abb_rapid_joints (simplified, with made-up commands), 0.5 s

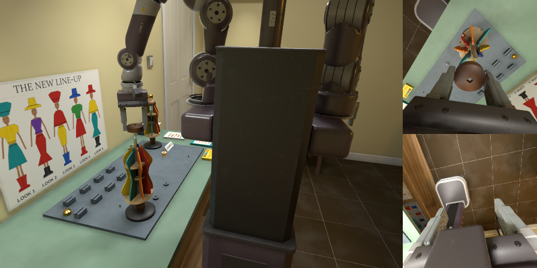R joints 21 -8 48 113 0 26 -21, 303 -279 349, 0 0 -100, 0 -100 0, 94. L joints 106 -8 46 119 1 23 -77, -6 419 347, 1 0 -100, -50 87 0, 56. Torso joints 882. Base. Camera -712 -6 621, 90 24 -35, 26 -96 2
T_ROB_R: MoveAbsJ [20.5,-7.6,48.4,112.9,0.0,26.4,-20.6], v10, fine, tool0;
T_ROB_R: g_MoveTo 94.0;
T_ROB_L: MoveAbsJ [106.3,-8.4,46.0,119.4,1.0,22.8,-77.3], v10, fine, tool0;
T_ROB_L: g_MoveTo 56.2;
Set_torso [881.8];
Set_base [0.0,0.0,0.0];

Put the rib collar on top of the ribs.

T_ROB_R: MoveAbsJ [20.5,-7.5,48.5,112.8,0.0,26.3,-20.5], v10, fine, tool0;
T_ROB_L: MoveAbsJ [114.3,-8.1,46.6,120.0,-0.5,21.4,-80.0], v80, fine, tool0;
T_ROB_L: g_MoveTo 46.3;
Set_torso [883.2];
